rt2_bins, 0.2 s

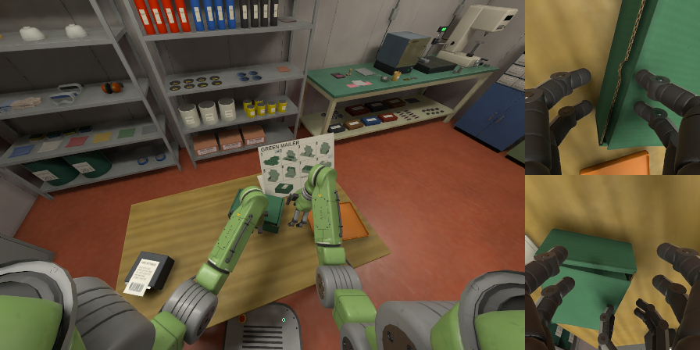R 486 -124 135, 0 26 -97, -100 -1 0, 86, tips 18 -51 147, 18 51 147, -18 51 147, -18 -50 147. L 460 36 102, 20 0 -98, 98 -1 20, 42, tips 19 29 147, 18 -29 147, -18 -29 147, -18 31 147. Base. Camera 110 1 822, 65 1 -76, 2 -100 0

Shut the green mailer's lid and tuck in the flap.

0 128 127 128 128 128 128 80 128 128 128 128 128 128 128 128 128 128 128 128 129 128 118 128 128 128 168 128 128 128 128 128 128 128 128 128 128 128 128 128 128 128
